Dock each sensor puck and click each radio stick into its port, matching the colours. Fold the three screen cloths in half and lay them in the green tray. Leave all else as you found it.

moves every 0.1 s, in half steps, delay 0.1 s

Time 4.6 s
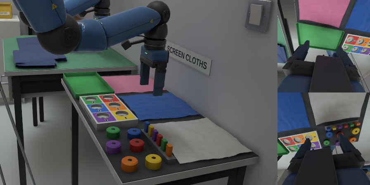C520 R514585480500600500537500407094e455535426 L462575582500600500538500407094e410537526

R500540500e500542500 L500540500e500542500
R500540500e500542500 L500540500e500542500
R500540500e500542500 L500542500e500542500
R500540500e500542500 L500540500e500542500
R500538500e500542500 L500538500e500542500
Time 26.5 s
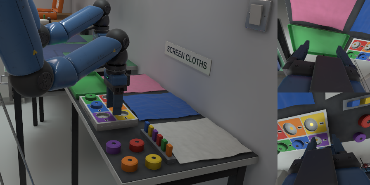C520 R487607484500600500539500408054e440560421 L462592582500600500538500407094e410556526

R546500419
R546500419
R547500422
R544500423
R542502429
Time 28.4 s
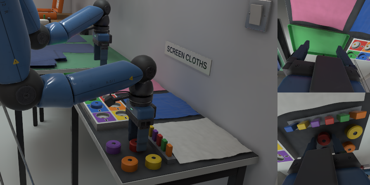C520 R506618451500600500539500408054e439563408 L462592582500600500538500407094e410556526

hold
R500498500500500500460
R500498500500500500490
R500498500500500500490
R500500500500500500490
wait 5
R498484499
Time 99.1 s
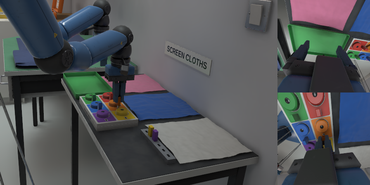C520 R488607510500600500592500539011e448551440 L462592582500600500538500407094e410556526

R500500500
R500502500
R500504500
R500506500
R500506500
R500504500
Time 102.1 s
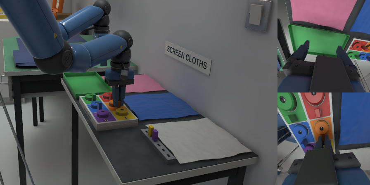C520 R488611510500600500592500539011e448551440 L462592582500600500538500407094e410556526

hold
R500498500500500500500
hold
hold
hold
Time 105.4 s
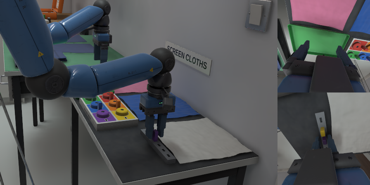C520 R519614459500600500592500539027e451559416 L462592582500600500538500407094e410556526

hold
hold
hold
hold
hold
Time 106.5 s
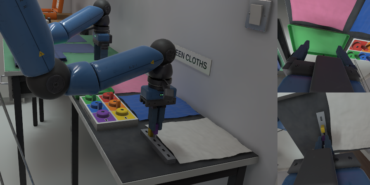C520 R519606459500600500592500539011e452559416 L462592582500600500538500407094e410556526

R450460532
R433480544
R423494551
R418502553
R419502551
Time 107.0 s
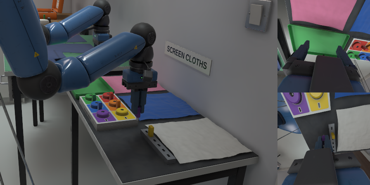C520 R502599470500600500592500539011e446560417 L462592582500600500538500407094e410556526

R419502549
R425502547
R435506543
R447514535
R466526519
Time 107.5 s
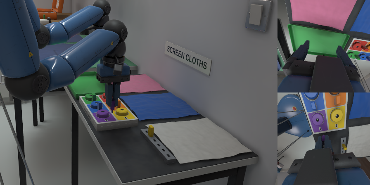C520 R482600482500600500592500539011e439561418 L462592582500600500538500407094e410556526

R486534507
R497530503
R500522500
hold
R500502500
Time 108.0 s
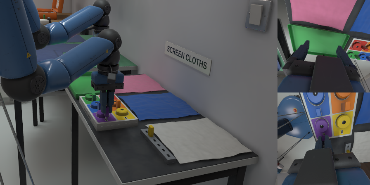C520 R479607484500600500592500539011e437562417 L462592582500600500538500407094e410556526

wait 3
R500500500
R500502500
R500504500
R500506500
R500506500
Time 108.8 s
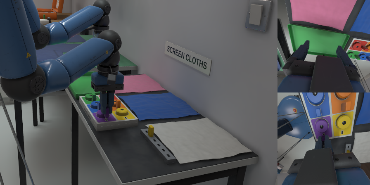C520 R479608484500600500592500539011e437562417 L462592582500600500538500407094e410556526

R500504500
hold
hold
R501508498
R499512497
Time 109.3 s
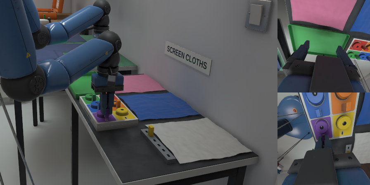C520 R479609484500600500592500539011e437562417 L462592582500600500538500407094e410556526

R499516497
R501518498
R501520498
R501520498
R499518497
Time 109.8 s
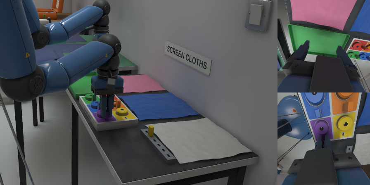C520 R479611484500600500592500539011e437562417 L462592582500600500538500407094e410556526

R499520497
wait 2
R499514497
R499506497
R499500497
R499494497
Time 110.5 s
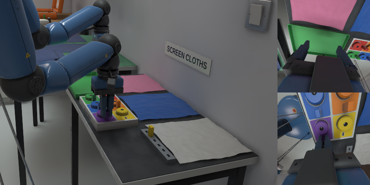C520 R479611484500600500592500539011e437562417 L462592582500600500538500407094e410556526

hold
hold
R499496497
R499498497500500500516
hold
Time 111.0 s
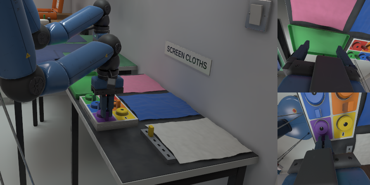C520 R479611484500600501592500539011e437562417 L462592582500600500538500407094e410556526

hold
hold
hold
hold
hold
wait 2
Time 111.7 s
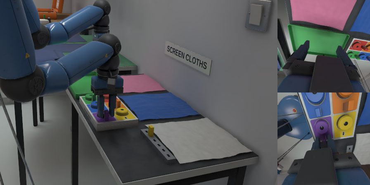C520 R479611484500600500592500539027e437562417 L462592582500600500538500407094e410556526

R500484500
R503468499
R516462492
R535464484
R557480471
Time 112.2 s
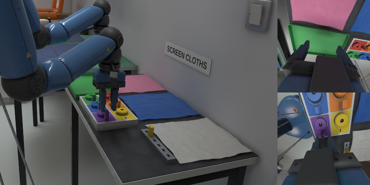C520 R482604483500600501592500539027e437562417 L462592582500600500538500407094e410556526

R576496462
R582504458
R584502459
R581502460
R576506462
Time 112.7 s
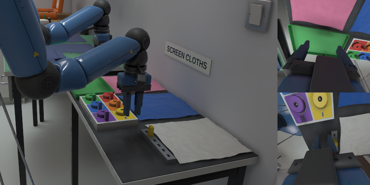C520 R503603472500600501592500539027e445560418 L462592582500600500538500407094e410556526

R563514467
R548524477
R525534486
R509536495
R501530498
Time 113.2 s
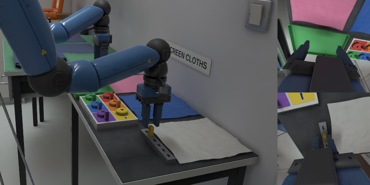C520 R516610466500600500592500539027e452558419 L462592582500600500538500407094e410556526

R500520500
R497510501
hold
R500500500
hold
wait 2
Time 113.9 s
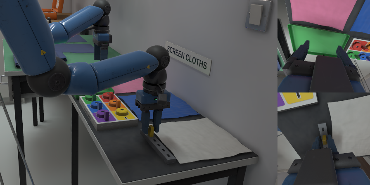C520 R516614466500600500592500539027e451558418 L462592582500600500538500407094e410556526

R500500500500500500473
hold
hold
hold
hold
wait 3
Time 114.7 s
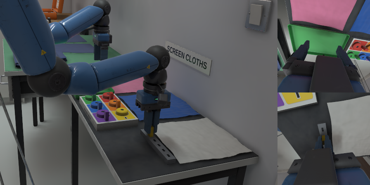C520 R516614466500600501592499539011e451558418 L462592582500600500538500407094e410556526

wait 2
R498486499
R498470499
R498454499
R497444503
R484444519
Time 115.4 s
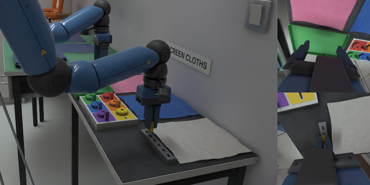C520 R516608466500600500592500539011e451558418 L462592582500600500538500407094e410556526

R470456537
R456476555
R447494567
R444502568
R448504565
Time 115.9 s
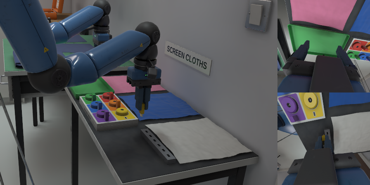C520 R506599477500600500592500539011e450557423 L462592582500600500538500407094e410556526

R456508555
R465516544
R479526526
R492532510
R499530502
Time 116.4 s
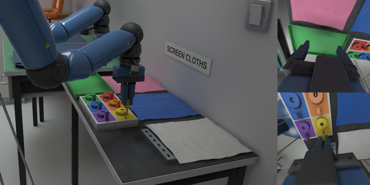C520 R496603491500600500592500539011e447557428 L462592582500600500538500407094e410556526

R501520498500500500500
R501510498
R500502500
hold
hold
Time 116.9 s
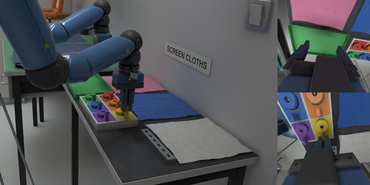C520 R496608491500600500592500539011e447557428 L462592582500600500538500407094e410556526

hold
R498502499
R498504499
R500504500
R500504500
R500506500
hold
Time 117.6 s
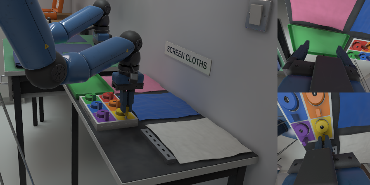C520 R495608491500600500592500539011e447557428 L462592582500600500538500407094e410556526

hold
R499508497
R499514497
R499518497
R499520497
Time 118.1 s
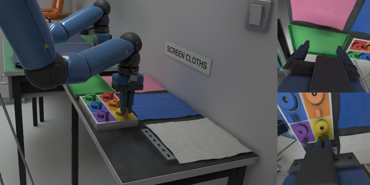C520 R495610491500600501592500539011e447557427 L462592582500600500538500407094e410556526

R499522497
R499524497
R499528497
R499526497
hold
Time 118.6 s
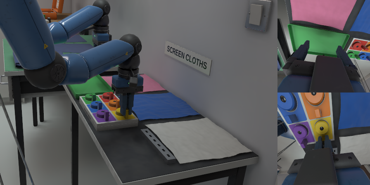C520 R496611491500600500592499539011e447557428 L462592582500600500538500407094e410556526

hold
R499514497
R499506497
R499500497
R499494497
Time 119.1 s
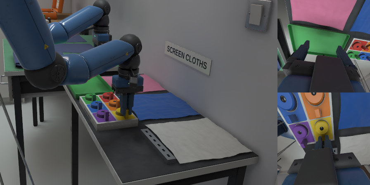C520 R496611491500600500592500539011e447557427 L462592582500600500538500407094e410556526

hold
hold
R498496499
R498498499500500500516
hold
hold
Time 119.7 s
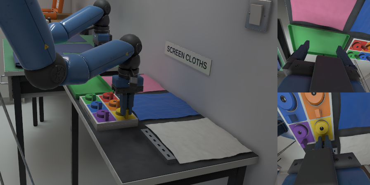C520 R496611491500600501592500539011e447557427 L462592582500600500538500407094e410556526

hold
hold
hold
hold
hold
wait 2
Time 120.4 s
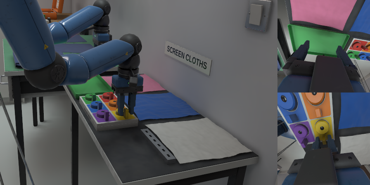C520 R495611491500600500592500539027e447557427 L462592582500600500538500407094e410556526

R502500501
hold
hold
hold
R500492500 L510500487500508500500
R500482500 L521500474500518500500
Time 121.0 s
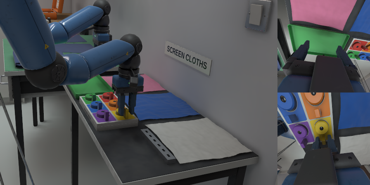C520 R496611491500600500592500539027e447557427 L462592582500600500537500407094e410556526

R500476500 L530500463500526500500
R501472498 L536500454500532500500
R505468493 L540500449500534500500
R513466490500500500503 L540500449500534500500
R525476482 L539500451500534500500
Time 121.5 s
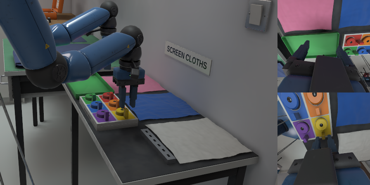C520 R496603490500600501592500539027e447557428 L472592570500600500510500401094e412557522

R537488472499500502505 L539500451500534500500
R543496468 L542500450498534499500
R546500467498500499503 L542500450498534499500
R546502467 L540500449500536500500
R544500466500500500503 L539500451500536500500
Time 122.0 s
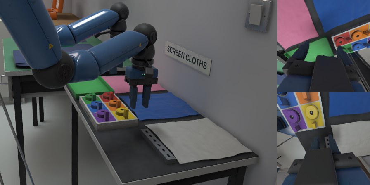C520 R507601483500600500592500539034e452556427 L483592557500600500477500403094e416556518

R544500466 L539500451500534500500
R546500467 L540500449501534498496
R546500467 L542504444498534499500
R544500466501500498504 L545506438498534499486
R543500468 L546510430500532500500
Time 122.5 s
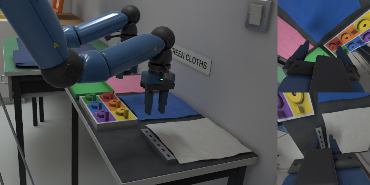C520 R520601473499600500592500539041e457555425 L494593542500600500447500415090e422555514

R541500469 L548514425500532500487
R538500470 L549516423500534500500
R537500474498500499503 L549516423498534499490
R532500479 L549514423499532497500
R528500479500500500500 L545514426501530498493
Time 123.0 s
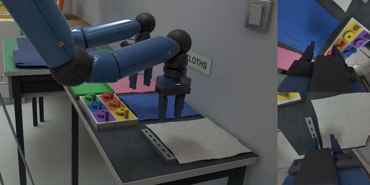C520 R531601466500600500592500539044e463553423 L508597521500600500423500436060e430552508

R525500480 L540514432500528500500
R522498483 L537512442498524499496
R518500488 L530508452498520499500
R515500489500500500503 L524506462500516500497
R510500491 L518506473500512500500
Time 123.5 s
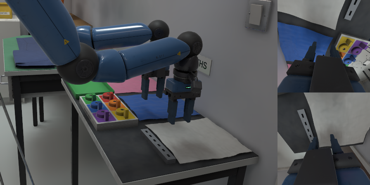C520 R537602461500600500592500539044e467551422 L518601505500600500410500456046e438547502

R509498495 L513504479500508500500
R506498496 L506500490
L502498496499502497500
R498500499
L498500499500500500500
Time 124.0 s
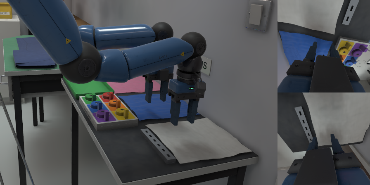C520 R539602460500600500592500539047e468550422 L520601501500600500408500461046e440545500

L500498500
hold
hold
hold
B502499500
B507495501
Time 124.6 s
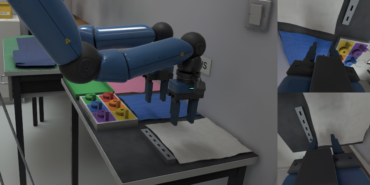C520 R538602460500600500592500539047e468550422 L520601501500600500408500461046e440545500

B514489502
B521483502
B526480502
B528479502
B527479502
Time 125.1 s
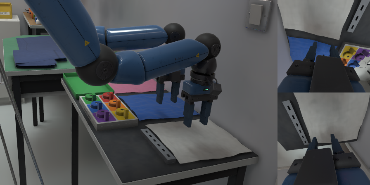C520 R550602457500600500592500540047e479550420 L532601499500600500408500460046e450545497

B524482502
B519486502
B512491502
hold
hold
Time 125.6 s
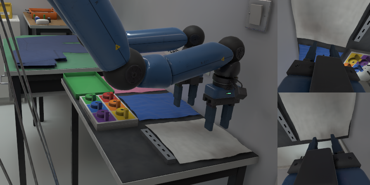C520 R564602455499600500591500541047e493550417 L545602496500600500408500460046e464545494

hold
hold
hold
hold
hold
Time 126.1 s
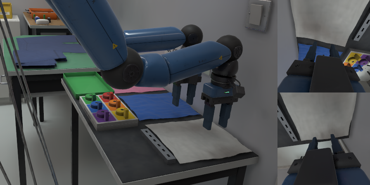C520 R562601455500600500591500541047e493550417 L544601497500600500408500460046e464545494

hold
hold
R497510497 L499510497
R499524493 L502526494
R500538489500502500500 L504538491500502500500
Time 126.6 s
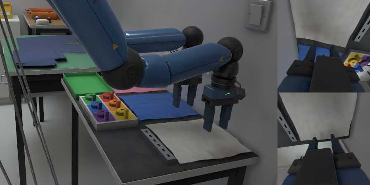C520 R562603455500600500591500541047e493550416 L544603496500600500408500460046e464545494

R498546488 L507544490
R498548490500502500500 L504548491
R499544493 L503546493
R498538495 L502540496
R499532497 L501532498
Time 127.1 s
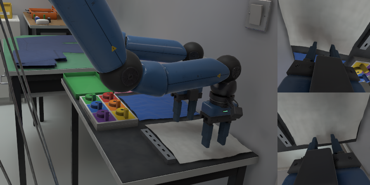C520 R562615452499600500592500539047e492551415 L546615494500600500408500461046e466544493

R498524499 L500524500
R500516500 L500516500
R500508500
hold
L500500500
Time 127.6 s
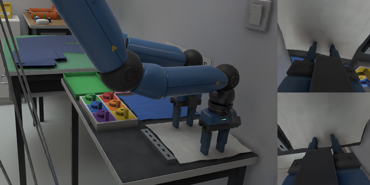C520 R562620452500600500592500539047e492551415 L546620494500600500408500461046e468542493

hold
hold
R500502500 L500500500
R500504500 L500504500
R500504500 L500504500
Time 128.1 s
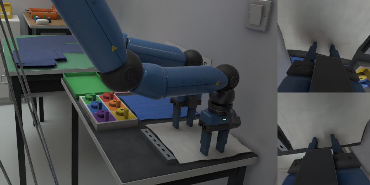C520 R562621452500600500592500539047e492551415 L546621494500600500408500461046e468542493

R500504500501500498497 L500504500
R500502500501500498496
R500502500500500500509
hold
hold
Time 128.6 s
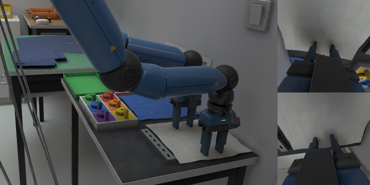C520 R562621452500600500592500539043e492551415 L546621494500600500408500461046e469542493

hold
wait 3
R500502500500500500495 L500504500500502500495
L500502500
hold
hold
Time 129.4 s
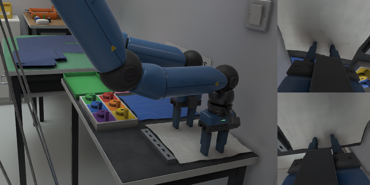C520 R562621452500600500592500539041e492551415 L546621494500600500408500461046e468542493

hold
hold
R500502500500500500495 L500502500500500500495
hold
hold
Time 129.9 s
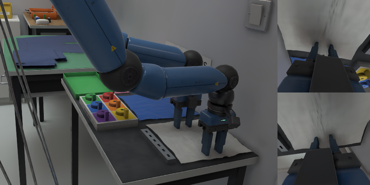C520 R562621452500600500592500539036e492551415 L546621494500600500408500461036e468542493

hold
R500502500500500500494 L500502500500500500494
hold
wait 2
R502502501500500500495 L500502500500500500495
hold
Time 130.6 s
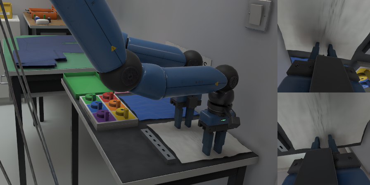C520 R562621452500600500592500539026e492551415 L546621494500600500408500461026e468542493

hold
R500502500
R500502500500500500495 L500502500500500500495
hold
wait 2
R500502500500500500495 L500502500500500500494
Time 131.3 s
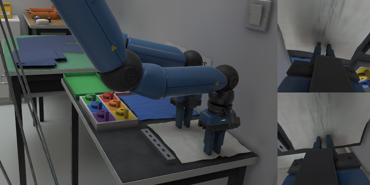C520 R562621452500600500592500539021e492551415 L546621494500600500408500461021e468542493

hold
hold
hold
R500502500500500500494 L500502500500500500495
hold
hold
